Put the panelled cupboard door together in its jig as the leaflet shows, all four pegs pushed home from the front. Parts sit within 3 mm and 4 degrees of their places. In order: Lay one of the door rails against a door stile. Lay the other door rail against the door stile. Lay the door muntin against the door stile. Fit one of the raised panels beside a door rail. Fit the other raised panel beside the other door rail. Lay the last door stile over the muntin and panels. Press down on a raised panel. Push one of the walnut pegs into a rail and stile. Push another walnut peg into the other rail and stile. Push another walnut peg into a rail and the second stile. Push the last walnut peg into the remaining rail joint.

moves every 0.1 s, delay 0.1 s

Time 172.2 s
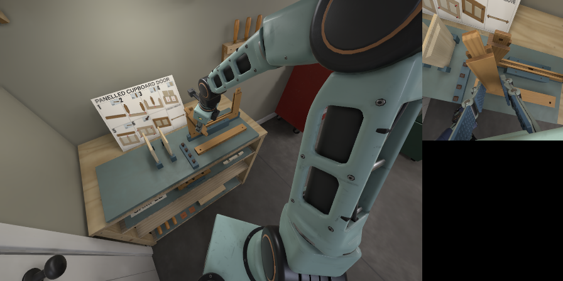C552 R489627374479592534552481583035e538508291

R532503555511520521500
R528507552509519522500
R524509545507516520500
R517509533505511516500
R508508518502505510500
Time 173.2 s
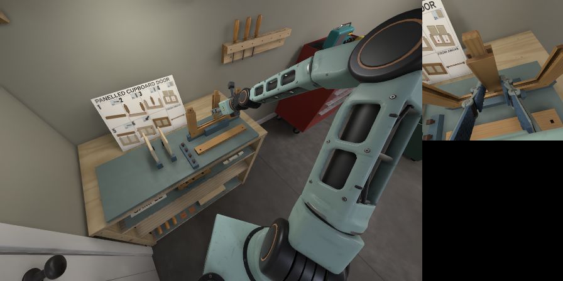C552 R506631404460570560584501555035e568524306

hold
R499501500
R499503500
R499505500
R499506499
R500506499
R500506500
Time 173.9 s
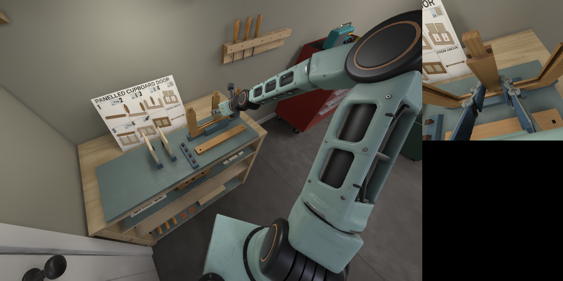C552 R506633404460570560583501555035e567525307

R500506500
R500507500
R500510500
R500512500
R499512499
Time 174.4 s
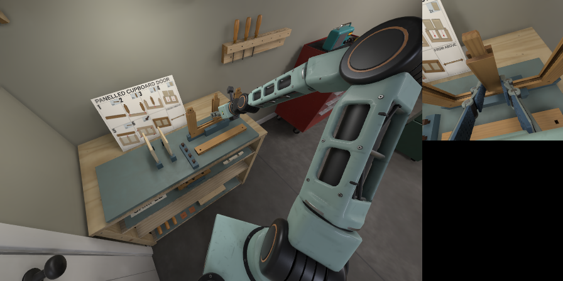C552 R506637405460570560584500555035e567527309

R499510499
R499507499
R499504500
hold
hold
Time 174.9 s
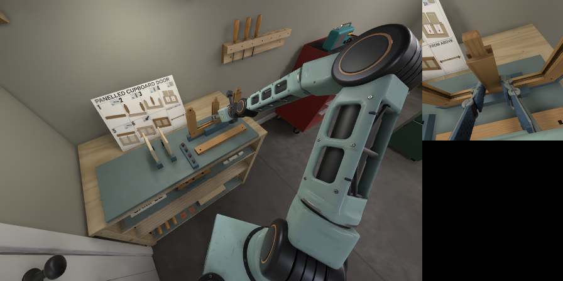C552 R506642405461570560584500555035e567529311

R500502500500500500521
hold
hold
R500499500
hold
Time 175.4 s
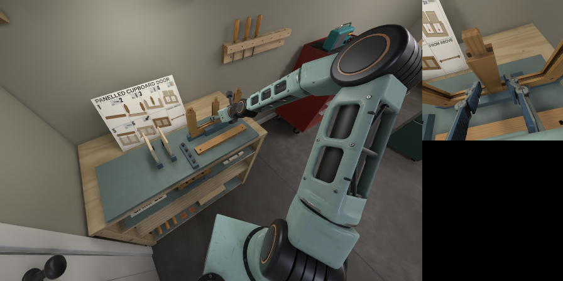C552 R506642404461570560584500555056e567530312

hold
R502498498
R505492494
R507486487
R508482482499500500500
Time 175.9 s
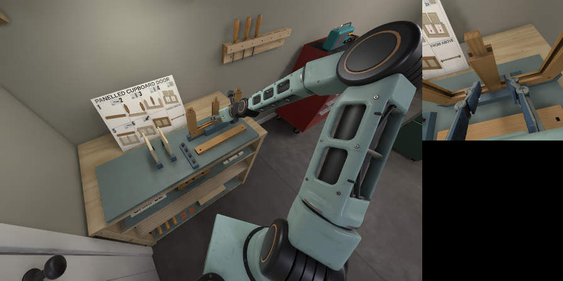C552 R507640402461570560584500555056e568528310

R502481476495500498485
R490484469490500495500
R474486465487499494500
R459484465486498493500
R450484466487498493500
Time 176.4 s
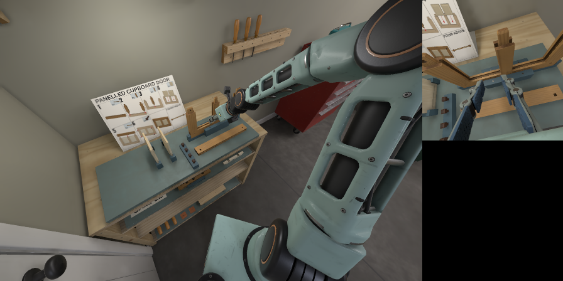C552 R501631387465580548583503555041e559515298

R445485469491498495500
R444486469494499496500
R444487469496500497500
R442488470
R443491473500501499500
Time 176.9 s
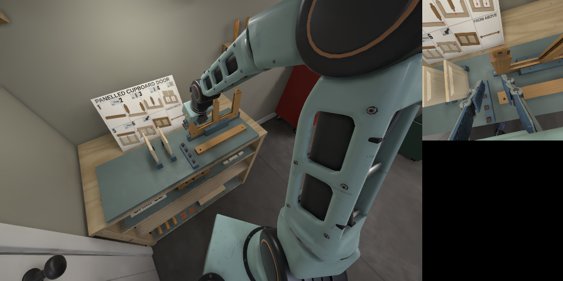C552 R472623369471589537582503557041e533507287

R444495476502501500500
R446500479503501501500
R459504485503501501500
R474506491
R487505495501500501500
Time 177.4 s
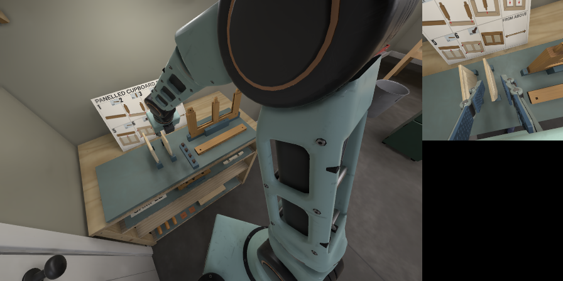C552 R446622358472587540583501555041e515507281

hold
hold
hold
hold
R499508503
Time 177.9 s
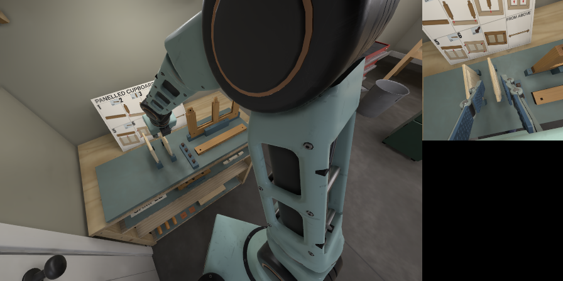C552 R444624357472587541584501555041e513508280

R498516505501499500500
R496526507
R496531507500500499500
R496531507
R497527506500500500500
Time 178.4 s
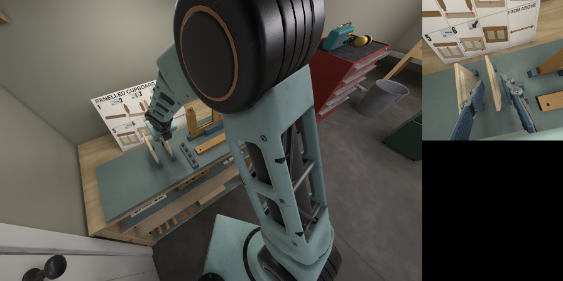C552 R442635360472587541583500555041e506512285

R497519504
R498512502500500500460
R499505501
hold
hold
